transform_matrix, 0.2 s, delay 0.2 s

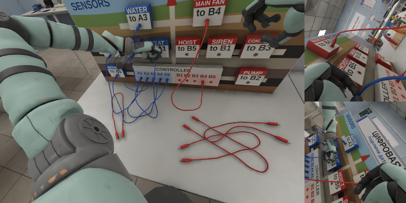R 454 134 377, 30 30 -91, 15 92 35, 7, tips 15 26 90, 15 54 91, 5 36 62. L 471 452 211, 52 -22 -82, -55 65 -52, 0, tips 16 -31 90, 17 -44 91, 6 -38 52. Base. Head 49 41. Camera 151 63 514, 35 56 -75, 74 -66 -15
right matrix: -0.943 0.145 0.301 0.454 0.238 0.924 0.300 0.134 -0.234 0.354 -0.905 0.377; gripper: 0.007; thumb: 0.015 0.026 0.090; index: 0.015 0.054 0.091; middle: 0.005 0.036 0.062
left matrix: -0.648 -0.554 0.524 0.471 -0.730 0.648 -0.218 0.452 -0.219 -0.523 -0.824 0.211; gripper: 0.000; thumb: 0.016 -0.031 0.090; index: 0.017 -0.044 0.091; middle: 0.006 -0.038 0.052
base: 0.000 0.000 0.000
head: 0.851 0.721

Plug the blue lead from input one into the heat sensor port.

right matrix: -0.943 0.146 0.299 0.456 0.238 0.924 0.299 0.135 -0.233 0.353 -0.906 0.376; middle: 0.005 0.037 0.062
left matrix: -0.647 -0.556 0.522 0.473 -0.731 0.647 -0.216 0.454 -0.218 -0.521 -0.825 0.209; thumb: 0.016 -0.043 0.084; index: 0.018 -0.034 0.084
head: 0.849 0.721
